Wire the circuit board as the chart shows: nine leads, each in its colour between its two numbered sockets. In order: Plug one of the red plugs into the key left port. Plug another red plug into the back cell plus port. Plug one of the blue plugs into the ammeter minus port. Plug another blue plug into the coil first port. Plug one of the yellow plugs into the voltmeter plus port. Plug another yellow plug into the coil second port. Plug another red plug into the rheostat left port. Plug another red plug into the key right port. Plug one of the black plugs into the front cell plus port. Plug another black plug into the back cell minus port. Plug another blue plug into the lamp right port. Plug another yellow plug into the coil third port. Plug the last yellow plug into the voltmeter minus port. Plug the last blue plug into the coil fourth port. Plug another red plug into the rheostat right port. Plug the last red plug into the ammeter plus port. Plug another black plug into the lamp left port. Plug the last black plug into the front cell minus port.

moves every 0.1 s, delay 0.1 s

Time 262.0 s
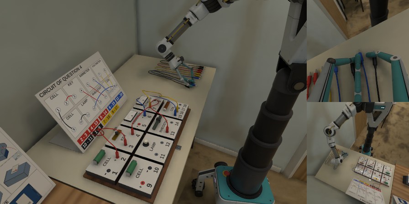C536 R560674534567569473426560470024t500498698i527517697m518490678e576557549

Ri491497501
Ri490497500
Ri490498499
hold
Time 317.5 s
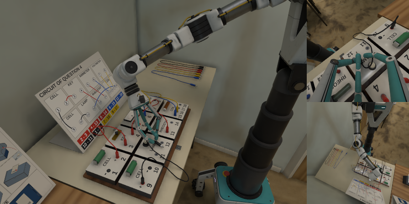C536 R502658404545575452412548493020t500503698i522513700m518490679e547571478

hold
hold
hold
hold
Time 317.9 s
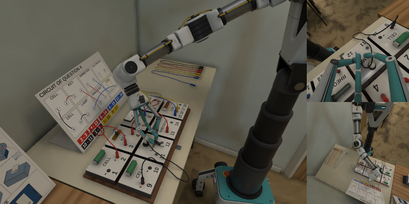C536 R502658404545576452412548493020t500503698i522513700m518490679e547571478

hold
hold
hold
hold
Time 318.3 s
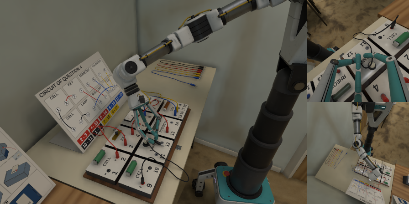C536 R502658404545576452412548493020t500503698i522513700m518490679e547571478

hold
hold
hold
hold
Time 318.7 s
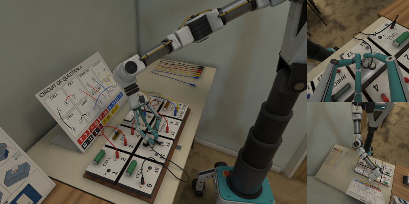C536 R502658404545576452412548493020t500503698i522513700m518490679e547571478

Rt500498499
Rt500496499
hold
Rt500498500
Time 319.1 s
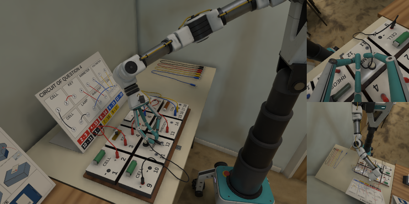C536 R502658404545576452412548493019t500500697i522513700m518489679e547571478

hold
hold
hold
hold
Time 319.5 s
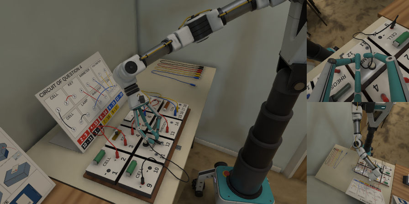C536 R502658404545576452412548493019t500499698i522513700m518489679e547571478

hold
hold
hold
R502498499
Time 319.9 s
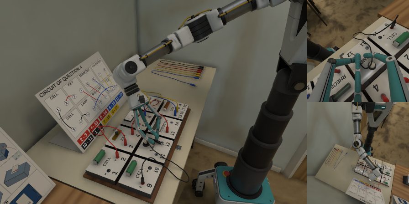C536 R502658404545576452412548493019t500499698i522513700m518489679e547571478

hold
hold
R502499500
hold
hold
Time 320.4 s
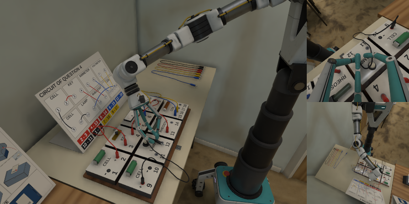C536 R502658404545576452412548493019t500499698i522513700m518489679e547571478

hold
R502499501505495503500
R503498503509491506500
R504498504512487508500
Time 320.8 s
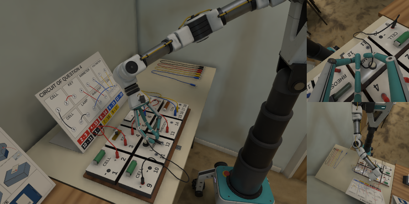C536 R503658405545578457412546492019t500499698i522513700m518489679e547570478

R504499505513488507500e494488491
R504503504509491505500e495491490
R502507502
R502509500
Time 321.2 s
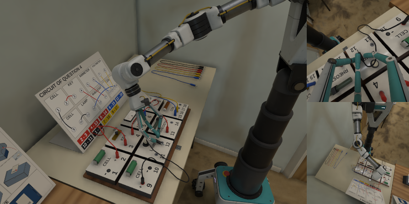C536 R503660407544585471410542487019t500499698i522513700m518489679e545567476

R501509499
R502506499
hold
hold
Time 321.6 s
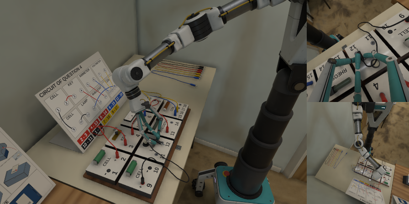C536 R503662407544585471410541486019t500499698i522513700m518489679e546568474

hold
Ri491495500
Ri485491495
Ri485491495
Ri485491495
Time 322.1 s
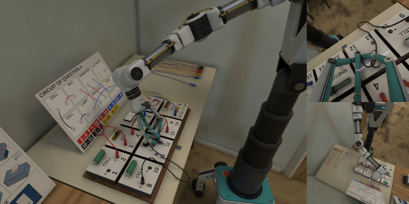C536 R503662407544585471410541486016t500497698i516510699m518489679e546568474

Rt500503499i485491495
Rt500506497i486491494
Rt500510496
Rt500513495
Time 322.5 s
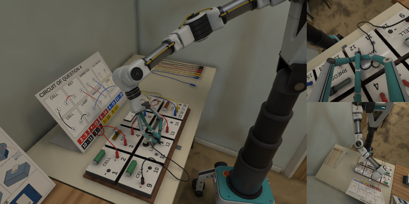C536 R503662407544585471410541486015t500495699i513510698m518489679e546568474

Rt500515494
hold
hold
hold
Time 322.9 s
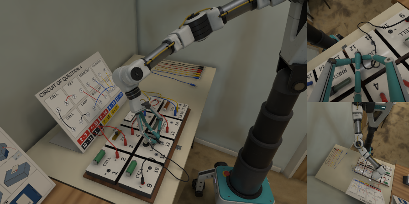C536 R503662407544585471410541486015t500501696i516512698m518490679e546568474

hold
hold
hold
hold
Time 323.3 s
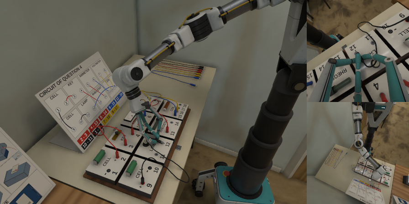C536 R503662407544585471410541486016t500502696i517511698m519490679e546568474

hold
hold
hold
hold
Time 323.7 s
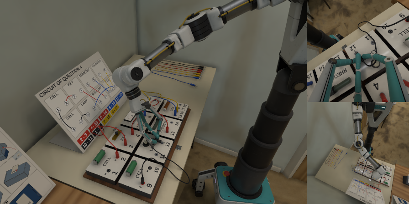C536 R503662407544585471410541486016t500503696i518510699m519490679e546568474

R501489499
R500478498
R499464497500497503500
R498455496499494507500
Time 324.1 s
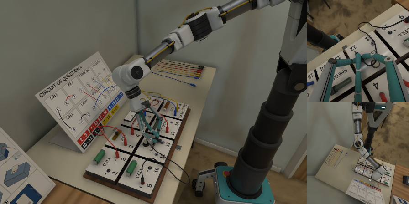C536 R503659407544585471410541486016t500503696i518510699m519490679e545567477

R497453494497490511500
R496454493495487515500
R493461491494485517500e494482523
R490466488494483518500
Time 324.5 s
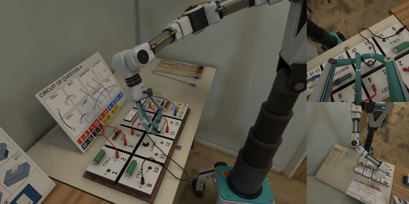C536 R501645405536589473408529475016t500503696i518510699m519490679e543561487

R487473486495483518500
R484479483495483518500
R482484482494483518500
R481488481494483518500
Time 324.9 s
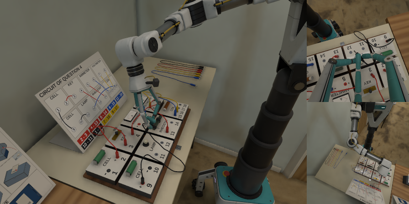C536 R496637401522594473410509457016t500503696i518509699m519490679e542557488

R481491482494484519500
R482493482494484519500
R482495482494484519500
R482496482494483519500
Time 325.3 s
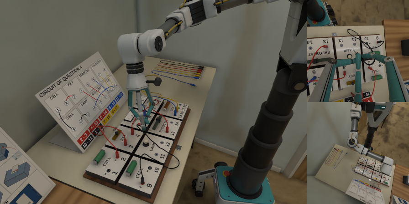C536 R488634396508595470420488442016t500503696i518509699m519490679e542557488

R482497482494483519500
R481498482494483519500
R481498483494484519500
R481499483494484519500
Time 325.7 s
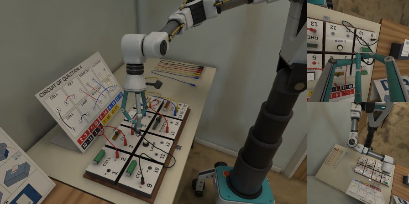C536 R481634390495593464436469429017t500503696i518509699m519490679e542558488

R481500483494484519500e501504500
R481501483495484519500
R480502483495484519500
R479502482494483519500
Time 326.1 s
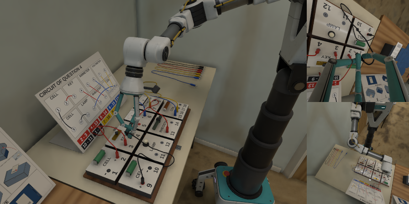C536 R474634385483589457458454422017t500503696i518509699m519490679e542559488

R479504482494483519500
R478505482494483519500
R477508481494484519500
R476512481494484519500
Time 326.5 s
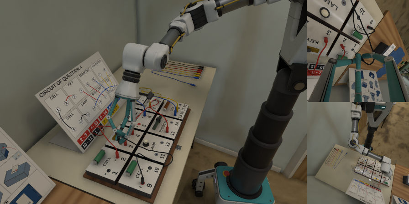C536 R466635379475581448484443419017t500503696i518509699m519490679e543562485

R478520482494484519500
R481528485494484519500
R487536490496488515500
R493540493497492510500
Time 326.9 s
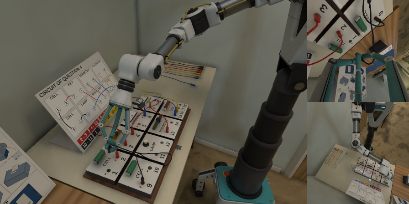C536 R459641373470572438510437423017t500503696i518509699m519490679e545568479

R497536496
R499529497
R501518499500500501500
hold
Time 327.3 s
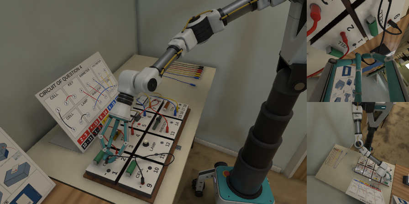C536 R457652371469569435518437425017t500503696i518509699m519490679e548572473

hold
R502500499
hold
hold
R501500499496504496500
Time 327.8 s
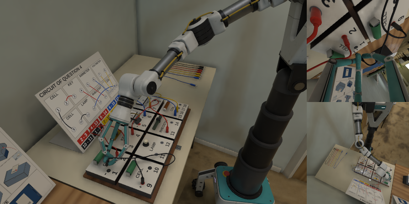C536 R457654371469569435518437425017t500503696i518509699m519490679e548572472

R501502500491507491500
R501503500488510487500
R501504500487510487500
R501503499489509488500
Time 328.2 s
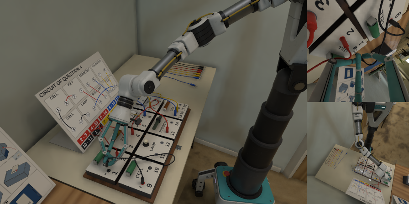C536 R457654371470566431507429430017t500503696i518509699m519490679e549574471

R502503500490508489500
R502502500492507491500
R502502500493506493500
hold
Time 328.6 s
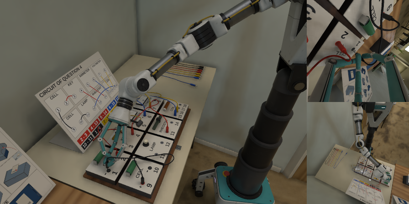C536 R457655371471561426492422438017t500503696i518509699m519490679e551576470

hold
R502499499499501499500
hold
hold
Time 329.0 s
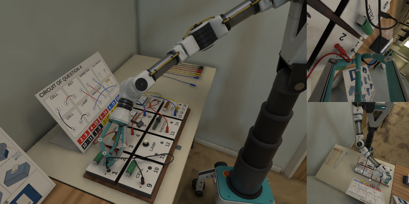C536 R457656371471560425488420441017t500503696i518509699m519491679e551577470

hold
R500498499502498498500
R500498499504497497500
R500498499
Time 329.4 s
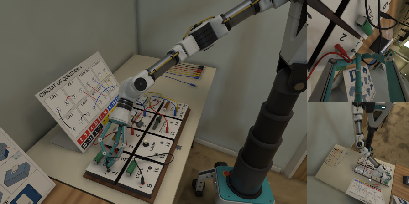C536 R456656371473561426488421440017t500503696i518509699m519491679e550575467

R502501499502498498500
R502502499
R502502500
R502503499
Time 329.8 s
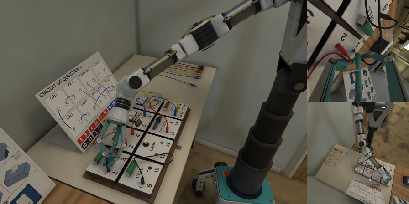C536 R457657371476563426488422438017t500503696i518509699m519491679e550574463

R502503499
R502505500
R502508501
R502508502
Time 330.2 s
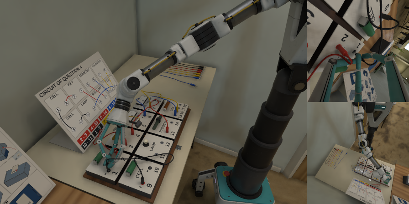C536 R456658371476563426488422438018t500504695i518510699m519491679e550573460

R503507501t500490505
Rt500484506m499498500
Rt500483506
Rt500484505
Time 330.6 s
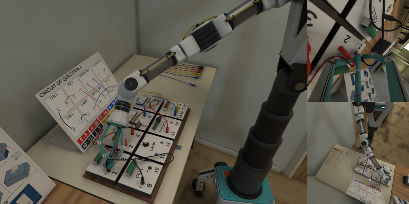C536 R457659371476563426488422438019t500492700i516510698m518490679e550573458

Rt500495501
Rt500508497
hold
Rt500517494i509505500
